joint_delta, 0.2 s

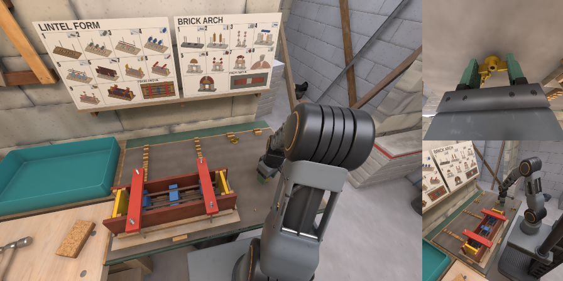R joints 27 19 125 0 36 -49, 384 -169 56, 0 0 -100, -37 93 0, 51. Torso joints 525. Base. Head -12 44. Camera 21 149 677, 70 -15 -69, -21 -98 0

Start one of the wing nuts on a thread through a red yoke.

R480433492501575369490
